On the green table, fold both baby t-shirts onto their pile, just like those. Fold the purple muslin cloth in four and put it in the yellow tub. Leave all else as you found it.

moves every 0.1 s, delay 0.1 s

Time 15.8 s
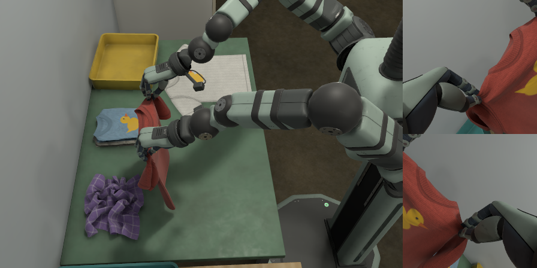C551 R460702448469595495406469485000t513532605i518543606m506543606r490539603e544639503 L461701401469595503595531492000t513470605i518458605m506458605r489462603e555626370

L502500499
hold
R502499500
hold
hold
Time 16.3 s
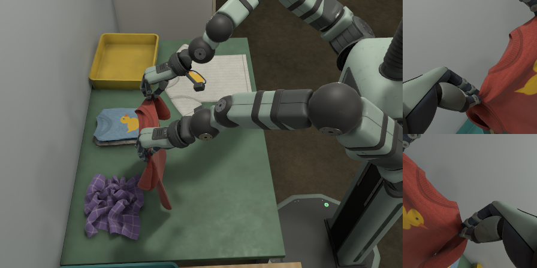C551 R460702448469595495406469485000t513532605i518543606m506543606r490539603e544639503 L462701401469595503595531492000t513470605i518458605m506458605r489462603e555626370

L501499500
hold
hold
hold
hold
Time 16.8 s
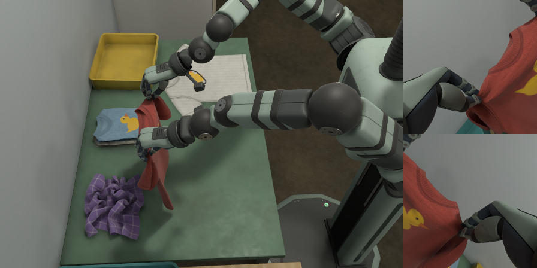C551 R460701448469595495406469485000t513532605i518543606m506543606r490539603e544639503 L461701401469595503595531492000t513470605i518458605m506458605r489462603e555626370

hold
hold
hold
R503503500 L504503500
R506507501500500501500 L507507499500500501500
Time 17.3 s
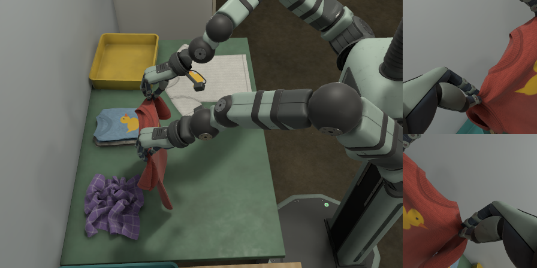C551 R460702448469595495406469485000t513532605i518543606m506543606r490539603e544639503 L462702401469595503595531492000t513470605i518458605m506458605r489462603e555626370

R509512501e497509506 L510512499
R513515501499500501500e497509507 L514516499500500501500
R517518501499500502500e498507507 L519519500500500502500
R522518501500500502500e499505506 L523519500
R525519500 L525519500
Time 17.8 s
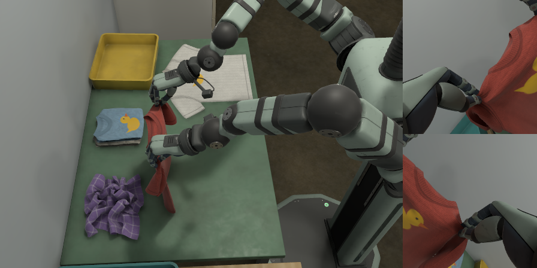C551 R467709449467594495407467485000t513532605i518543606m506543606r490539603e543642506 L468710401467594503594533492000t513470605i518458606m506458605r489462603e555627370

R525519501500500501500 L525518500500500501500
R525520501500500501500 L525519500
R524520501500500501500 L524520500500500501500
R523520500500500501500 L523520501
R523520500500500501500 L523520501500500501500
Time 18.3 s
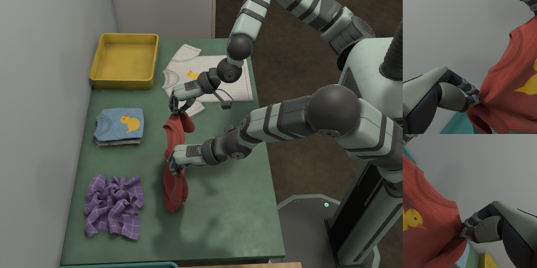C551 R479720449465594494407465485000t513532605i518543606m506543606r490539603e543644509 L481720402465594503593535492000t513470605i518458606m506458605r489462603e554627370

R523520500500500501500 L523521500500500501500
R524521500500500501500 L524521500500500501500
R523521500500500501500 L523520501500500501500
R523521500500500501500e492515496 L523521501500500501500e489515506
R523521501 L523521500500500501500e488517507
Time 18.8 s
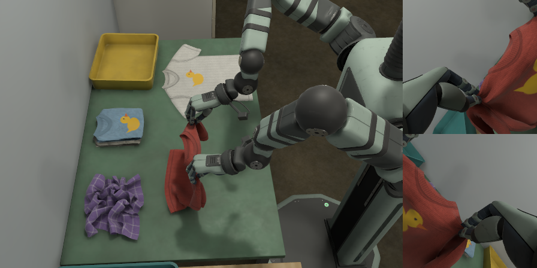C551 R492732450463593494408463486000t513532605i518543606m506543606r490539603e539650506 L494732402463593503593537492000t513470605i518458606m506458605r489462603e549633374

R523521500500500501500 L523521501500500501500
R523521500 L523521501500500501500
R522521501500500501500 L522522500500500501500
R520519501 L520520500500500501500
R518516500 L518516501500500501500
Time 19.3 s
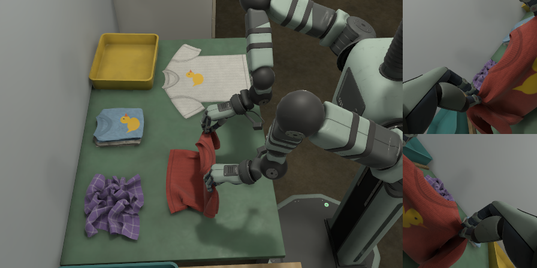C551 R503743450462592494409462485000t513532605i518543606m506543606r490539603e534659500 L505744402462592503592538492000t513470605i518458606m506458605r489462603e543644382

R515513499501501501500 L514512501
R511508499 L511509500
R505503499500500501500
Re500498499
L502499501500500501500
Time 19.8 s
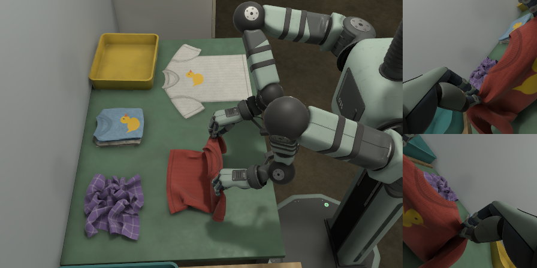C551 R507748450461592494409461485000t513532605i518543606m506543606r490539603e531667493 L509748402462592503592539492000t513470605i518458606m506458605r489462603e540651386

R503499499
R503499499
hold
hold
hold
hold
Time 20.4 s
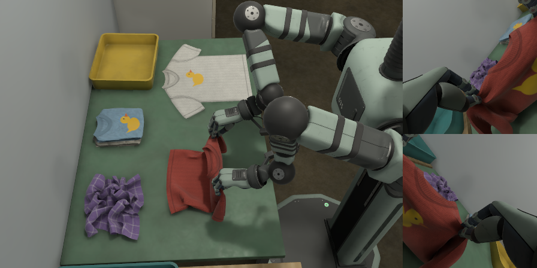C551 R507747450461592494409461485000t513532605i518543606m506543606r490539603e531666492 L509748403461592504592539492000t513470605i518458606m506458605r489462603e540652387

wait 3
R506501499500500499500 L506502500500500499500
R511504500500499498500e499498491 L510504500500501498500
R516508500501499496500e499493478 L516507500500501496500
R520510500501499495500e499493470 L520510500499501495500
R523513499501499494500e500495468 L523514500499502494500
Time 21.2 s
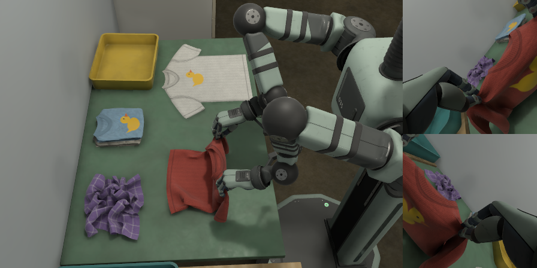C551 R511750451466594494408465484000t513532605i518543606m506543606r490539603e531665488 L513750403465594504593535491000t513470605i518458606m506458605r489462603e539653387

R525515500501498493500e502495467 L525516500499502493500
R525517501502498493500e503496469 L525517500499502492500
R525517501502498492500e504496474 L525517501499502492500
R524518501502498491500e502495491 L524518500499503491500
R524520501503497490500e499498508 L523520501498503490500
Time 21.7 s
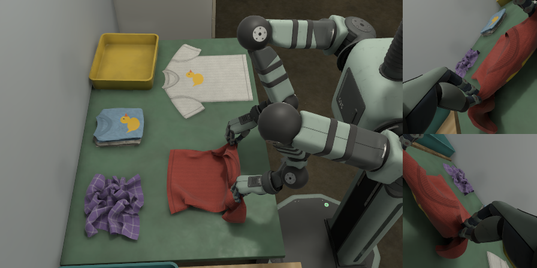C551 R525760451480598496404480480000t513532605i518543606m506543606r490539603e532663471 L527760403480598503597520486000t513470605i518458606m506458605r489462603e537659388

R523521500502497491500e498504511 L522520501498502491500
R523521501502498492500e497514504 L523521501499502492500
R523520502 L523521501
R523521501501500498500e502538467 L522521500
R521519500e510537453 L521519501499500499500
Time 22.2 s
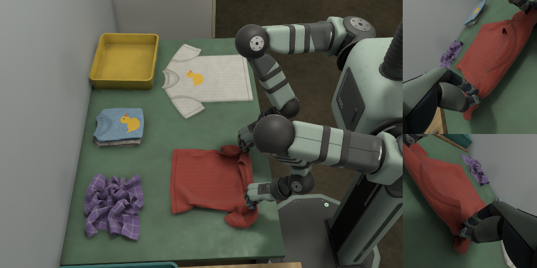C551 R536771452492600498403492476000t513532605i518543606m506543606r490539603e531674466 L538772403491600502598509483000t513470605i518458605m506458605r489462603e536672390

R518516500500500500500e518531446 L519516501e506537529
R513512499e518521457 L515512500e511527535
R509508499500500500500e512512477 L510508501e512516532
R505504501e505505492 L505504502500500501500e508507519
Le504503507
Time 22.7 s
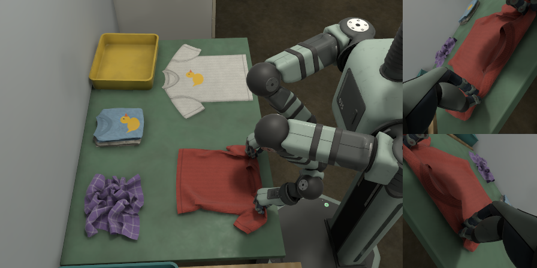C551 R542777452492600498403492476000t513532605i518543606m506543606r490539603e538684448 L544778404491600501598509483000t513470605i518458605m506458605r489462603e540684404

L502500499
R502500500
hold
Rt504535481m498489494 L502499500t504468484
Rt502524489i499489495m498497497r499507501 Lt502479491i499510495m497501498r499493501
Rt500499498i500510501m497513500r499518501 Lt500502499i500490501m497486501r498481501
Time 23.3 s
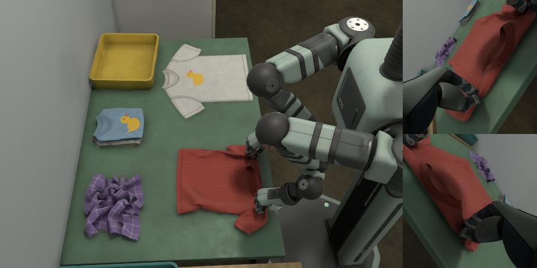C551 R542777452492600498403492476000t513532605i518543606m506542606r490539603e538684448 L544778403491600501598509483000t513470605i518458605m506458605r489462603e540685405

R503499500t499481499i500524500m498522500r498529501 L503499499t500518500i500476500m499479501r498473500
Rt499475500i499524499m499520500r500520499 L503499499500500499500t500523500i499474499m499476500r500475500
R503499501t499477500i499519498r501510499 Li499481499m500484500r501487499
R503499501t500490500i499507499m500508500r502506498 L503499500t500509500i500492499m499492499r502494499
R503499501500500499500m500504500 L503499499
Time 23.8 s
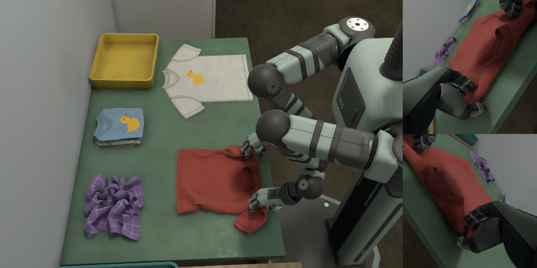C551 R542777452492600498403492476043t512511605i518568605m504564606r489564603e539684446 L544777403492600501598508483044t513489604i517432605m504433605r488433603e540683406

R503498502i500499500 L502498499500500499500
R502497502500500499500 L502498499t500499500e492492484
R502497502 L502497498500500499500e492493481
R501496503501500498500e491490516 L502496496500500498500e492489478
R503495504e488486525 L501494496500500498500e492483474
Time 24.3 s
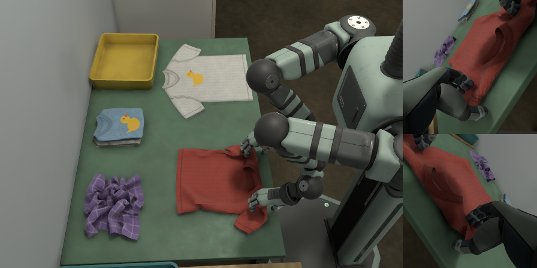C551 R542776453494600498403494476045t512510605i517568605m504568606r490569602e538681449 L544777403494600501598506483045t513490605i518432605m503432605r490431602e538681401

R500489506500499497500e486475536 L500488495499501497500e492475467
R499484508500498497500e487464543 L499484493499502498500e493466462
R498480509501497497500e491454554 L498480492499503498500
R495474509501496498500e498448563 L495474491499504498500e504452444
R494474508500495498500e506454569 L494474491500504498500e511457434
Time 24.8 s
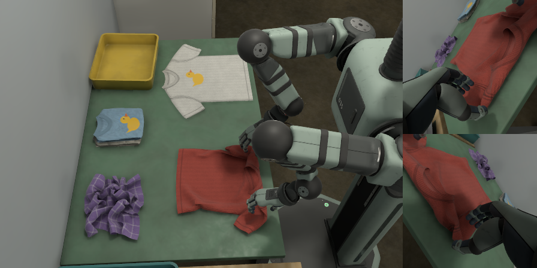C551 R541770456498600500403499474045t512510605i517568605m504568606r490569602e532666468 L542770399498600500598502481045t513489604i518432605m503432605r490431602e535667383

R492472507500494499500e513464574 L491472491500505499500
R489473507500494499500 L489473490500506499500
R486475509500494499500 L487475490500506500500
R484477509500494500500 L485477489500506500500
R482478510500494500500 L482478488500506500500
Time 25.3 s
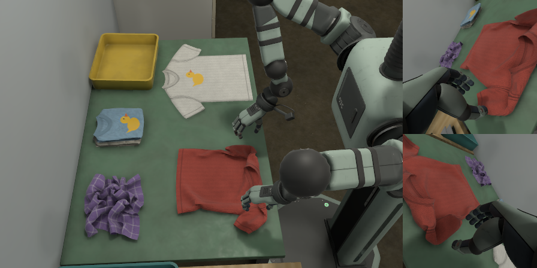C551 R533756462500600500406500465045t512510605i518568605m504568606r490569602e542646508 L536756393500600500596500471045t513489604i518432605m503432605r490431602e548647346

R485482509500495500500 L484482490500505500500
R492490505 L492490495
R498498502500499500500
hold
R501500500
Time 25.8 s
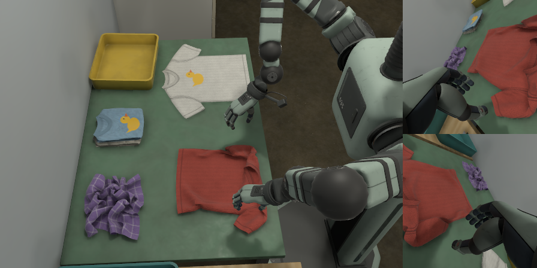C551 R528750465500600500409500459045t512510605i518568605m504568606r490569602e548643516 L531750390500600500594500466045t513489604i518432605m503432605r490431602e554644339

hold
Rt500499499i500501500m500502499r500501500 L501500500
R502500497t500496499i500505500m500505499r500504500 L496500502500502500500
R502500494500501499500t500492500i500508500m500508500r500508500 L490501505500504500500
R502500490501501498500t500490500i500511500m500510500r500510500 L482502509500507500500
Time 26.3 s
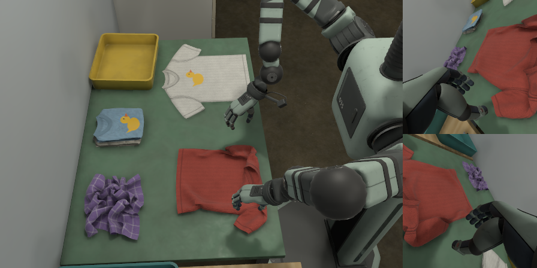C551 R528750464500600500409500459047t512509604i518569605m504569605r490570602e547642515 L530750390500600500594500465045t513489604i518432605m503432605r490431602e554644339

R502500486501501498500t500488500i500511500m500511500r500511500 L476503513500509500500
R503501482502502497500t500489500i500510500m500512500r500511500 L471505516500511501500
R503502481502503497500t501489499i500510499m500511500r500508500 L469507519500513501500
R503502480502502497500r500505500 L469508521500514500500
R504503481501502496500r500505500 L470509521500514500500
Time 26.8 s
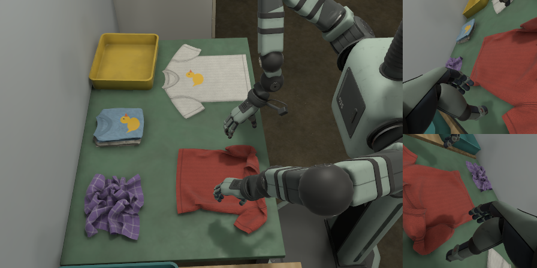C551 R529751455505600503407506463081t513491604i518588605m504587605r490586602e542638493 L515753398500600500585500447045t513489604i518432605m503432605r490431602e548649345

R504504482502503495500r500503500 L472510522500513501500
R504505482502503495500 L474511523500513501500
R504505482502503495500 L476511523500513500500
R504506483501503495500 L477512522500513500500
R504507483502503494500 L479512523500514500500
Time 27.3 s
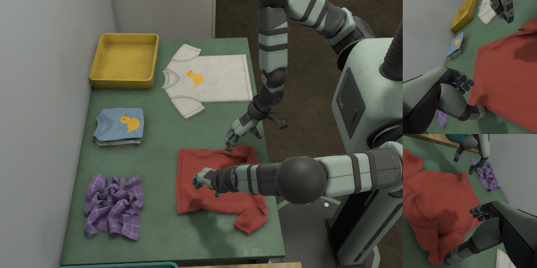C551 R531753446515599506407516468081t513489603i518589604m504589605r490590602e541638477 L500759410500600500569500428045t513489604i518432605m503432605r490431602e540657355

R504508483502503494500 L480513524500514501500
R503512482502504493500 L480515527500515501500
R503517482502504492500 L481517529500516500500
R503523484502504492500 L484519528500515500500
R503526488502503494500 L488521523500512500500
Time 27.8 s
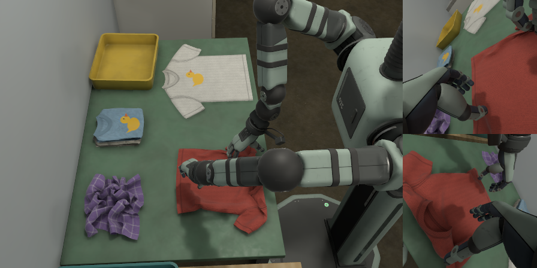C551 R533759437527596508408528474081t513489603i518589604m504589605r490590602e540642468 L490767422500600500548500413045t513489604i518432605m503432605r490431602e536667366

R503526493501502496500 L494521514500507501500
R503525497 L498521505500503501500
R503521500 L500517501
R502516500e494518500 L501513500
R501508500 L501507499
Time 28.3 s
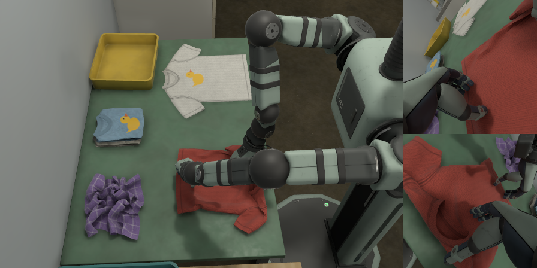C551 R535773433533594509409535477081t513489603i518589604m504589605r490590602e536654463 L486778429500600500537500407045t513489604i518432605m503432605r490431602e534680375

R501502501
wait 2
Li500501501m500500501
hold
R500500500 Lt499500500
R499500500
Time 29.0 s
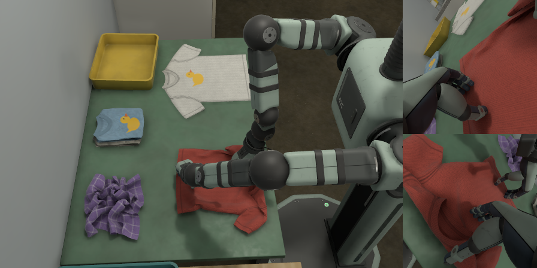C551 R535775433533594508409534477081t513489603i518589604m504589605r490590602e535657463 L486779429499600500537500407045t513490604i518432606m503432606r490431602e534682375

hold
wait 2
R502500500 L500501499i500500499
R505500500 L498501499m501499500
R508499500 L495501499
R510499501 L493501499i499500500
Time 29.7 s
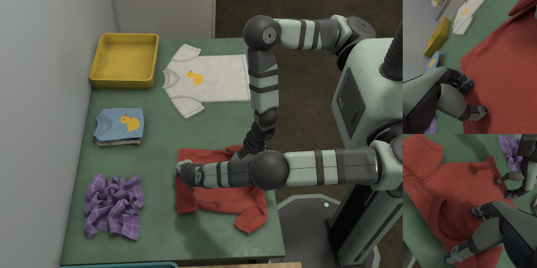C551 R535775433533594508409534477081t513489603i518589604m504589605r490590602e535657463 L485780429499600500537500407045t513490604i518432605m503432605r490431602e534682375

R512500501 L491501499m500499500
R514500500 L490501499
R515500500e500504497 L490501499i501500500m499499500
R515500500e498505501 L490501499
R514500500e497507503 L489501499
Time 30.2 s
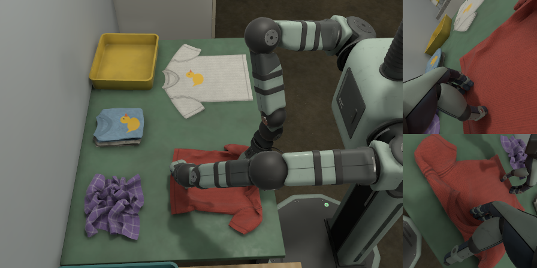C551 R541775434533594509409534477081t513489603i518589604m504589605r490590602e536658461 L480780429500600500537500407045t513490604i517432605m504432605r490431602e534686377

R514499500e498506501 L489501499t499499500
R514500501e500505497 L489501499
R514500500e501504494 L490501499
R513500500e500505496 L491501499
R511500500e498507501 L493501499i499499500
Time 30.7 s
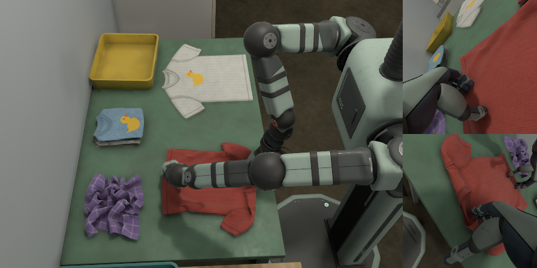C551 R548775434533594508409534477081t513489603i518589604m504590605r490590602e535660460 L474780429500600500537500407045t513490604i518432605m504432605r490431602e536692381

R509500500e497508504 L495501499
R506500501e497507505 L496501499i499499501
R503500501
R502500500 L501501499
Li500499500
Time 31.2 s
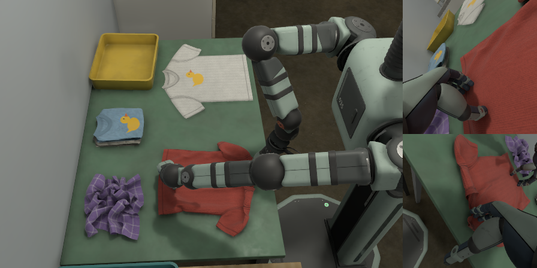C551 R552775434533594508409534477081t513489603i518589604m504590605r490590602e534663460 L471780429500600500537500407045t513490604i517432606m503432605r490431602e537697384

hold
hold
hold
R507500499 Lm499500501
R513500498e500508496
R515499496e498513499
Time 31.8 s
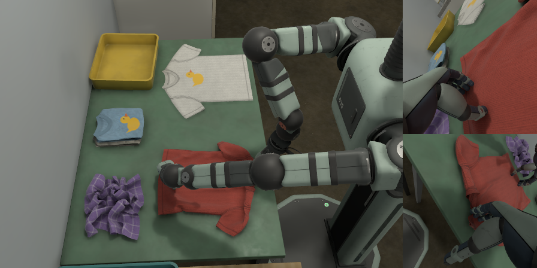C551 R554775433533594508409534477081t513489603i518589604m503590605r490590602e535663459 L471780429499600500537500407045t513489604i517432606m503432605r490431602e537697383

R513497494e497512502
R508486491500498500500e498502505 Li501500500
R502476488500497501500e500487505
R493477485500496501500 Lm501500500
R487485483500495500500
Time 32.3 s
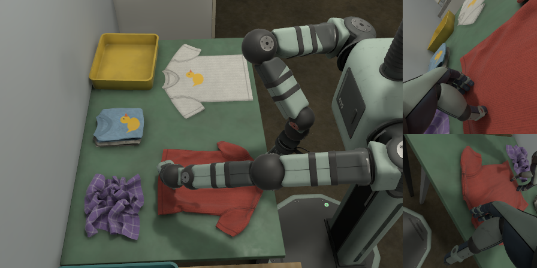C551 R558768429532594509409534474081t513489603i518589604m504590605r490590602e534665459 L471780428499600500537500407045t512489604i518432606m503432606r490431602e537696383

R480490481500496499500
R474492481500496500500
R472495483 Li500500499
R473499485500498500500
R477505488
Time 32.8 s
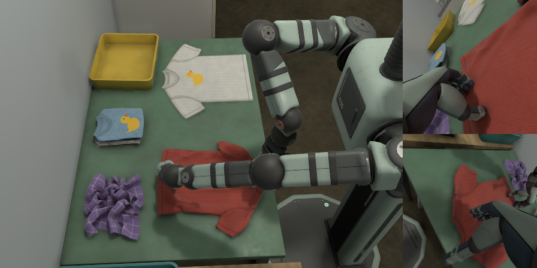C551 R545764419532594512411534468081t513489603i518589604m504590605r490590602e535660462 L471780428499600500537500407045t512489604i518432605m504432605r490431602e537697383

R482510492
R487511495 Lt500500501i499500501m499500500
R491509497
R496505499
hold
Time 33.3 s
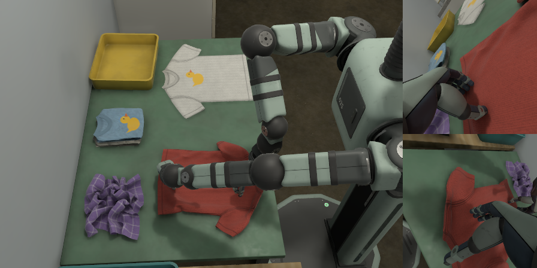C551 R537769415532594512412534468081t513489603i518589604m504590605r490590602e534664462 L471780428499600500537500407045t512489605i517432606m503432605r490431602e537696383

R501500500
Lt500500499
Rt500502501i500498501m500498500r500498500 Li500502500m500502500r500502500
R501498498500498501500t499505501i500495501m500495500r500494500 L502499499t500496500i500505500m501505500r500505500
R500496496499495502500t499508501i500492501m500491500r500491500 L502497499t500492500i500508500m501509500r500509500
R500495494499492503500t500510501i500490501m500490500r500490500 L502493499t500490500i500505500m500505500r500505500
R500494493498490504500t500510500i500490500m500489500r500489500 L503490499t500495500i500506500m500505500r500505500
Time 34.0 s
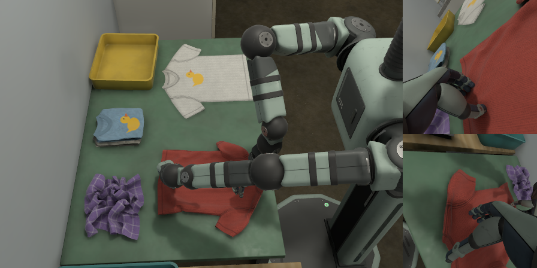C551 R536768414529595513413532462073t512496604i517581605m504581605r490581602e534663461 L471779428500600500537500407032t512483605i517438606m504439605r490438602e536695383

R501493490498487504500i500489500m500489500r500489500 L504488499500501500500t500496500i500504500m500504500r500504500
R500493489497485505500t500504499i500490500m500488500r500489500 L504487498t501490497i500508498m500504499r500507500
R500495488497484505500t500504498i500490500m500488500r500489500e499500503 L504489498500502500500t500499500i500502500m500501500r500502500
R499496488497484504500t500506500i500489500m500489500r500493500 L504491498500502500500t500501500m500501500
R499498488497484504500t500509500i500495500m500495500r500495500 L504493496500503500500t500503501
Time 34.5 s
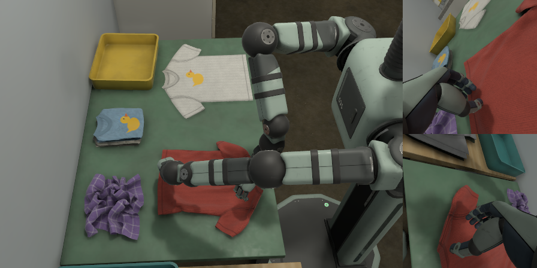C551 R536766408518597515423523440048t513505604i517567606m504566605r490566602e535661461 L472774427500600500535500406021t513476604i517444605m503442605r490443602e535689380

R499499488497485504500t500511500i500495500m500497500r500496500 L504494494500503500500
R499500487497484503500t500504500i500497500 L506495491500504500500
R499501487496484503500t501512498i500490498m500495499 L507495488500505500500
R498501488496484503500t500501500i500499500m500499500 L507496484500506500500
R498502488496484502500t500503500i500502500 L507496482500506500500m500499500
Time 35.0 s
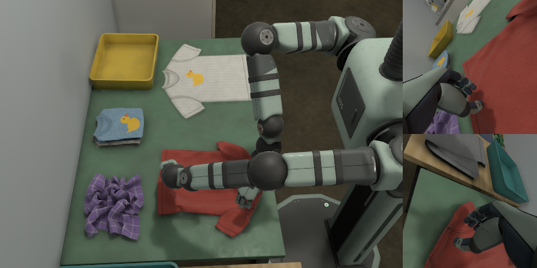C551 R534766401507599512445514418026t513519604i517556605m504559605r490561602e534662463 L474771422500600500527500404023t513479604i517443606m503443605r490442602e534684375

R498503487497484502500 L509497480500507500500
R498503487496484502500 L510497479500507500500
R498503486496484502500 L509498478500507500500
R497504486496484502500 L509499478500507500500
R498507487495485501500 L509502479500507500500
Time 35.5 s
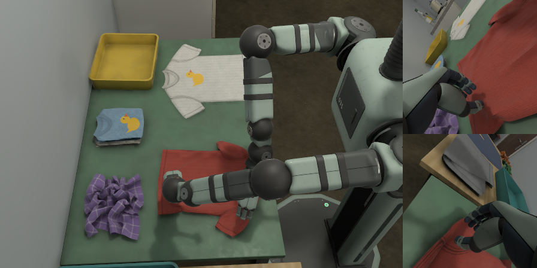C551 R533768394502600507468507405030t513518604i517561605m504560605r490561602e533665463 L478770411499600500516500401024t513479604i517443606m503442605r490442602e535681369

R498509489495488501500 L509504480500506500500
R498508491496491501500 L507505485499505500500
R498506494498494500500 L505504489499503500500
R500503497499497500500 L504502495500502500500
hold
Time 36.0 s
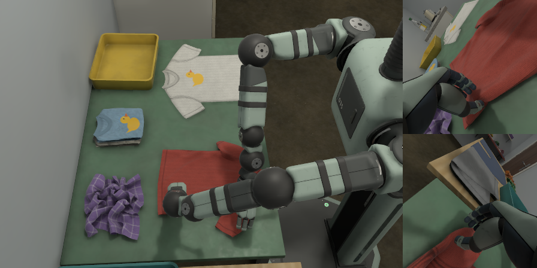C551 R531772388500600500486500401030t513518604i517561605m504560605r490561602e533671461 L481773403500600500507500400024t513479604i517443606m503442605r490442602e535682364

hold
L501499501
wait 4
L501498502
R501499502
hold
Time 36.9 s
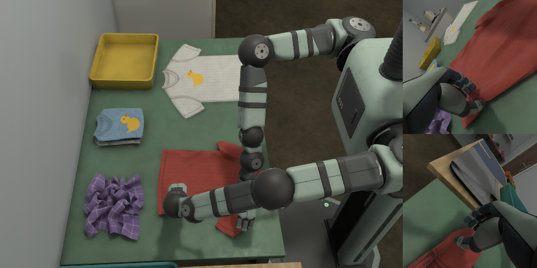C551 R531772388500600500486500401030t513518604i517561605m504560605r490561602e533671461 L481773403500600500507500400024t513479604i517443606m503442605r490442602e535682364

L502499501
hold
B503500500
B513500500
B525500500
B532500500
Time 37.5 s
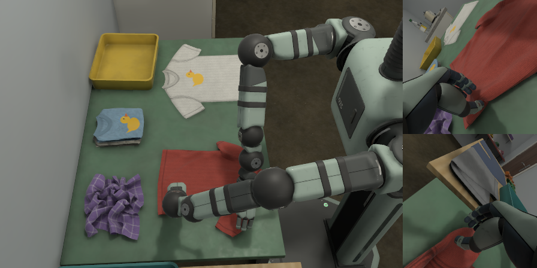C551 R529771388499600500486500401030t513518604i517561605m504560605r490561602e528671461 L478772403499600500507500400024t513479604i517443606m503442605r490442602e530682364

B531500500
B523500500
B511500500
hold
hold
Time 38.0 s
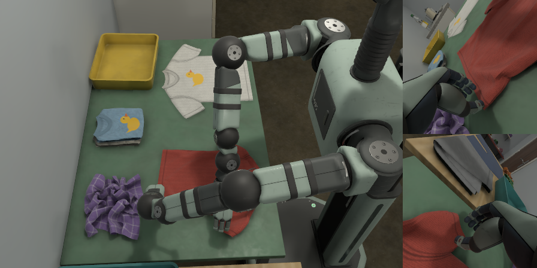C551 R514772388500600500486500401030t513518604i517561605m504560605r490561602e518670461 L464774402500600500507500400024t513479604i517443606m503442605r490442602e520681363

hold
hold
hold
hold
hold
